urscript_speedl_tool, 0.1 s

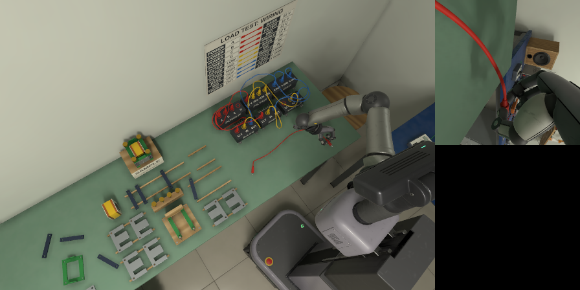R 530 1283 568, 40 69 -60, 84 -2 54, 3, tips 15 28 90, 16 48 91, 6 38 53, -8 35 48. Base. Camera 1329, 1 92 40, 100 -1 0

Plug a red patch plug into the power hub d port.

speedl(in_tool([0.003, -0.048, -0.091, -0.01, 0.24, -0.10]), a=5)
rq_move(255)
set_thumb([-0.003, 0.011, 0.006])
set_index([0.000, 0.000, 0.000])
set_middle([0.000, 0.000, 0.000])
set_ring([0.000, 0.015, -0.002])
set_base([0.000, 0.000, 0.00])
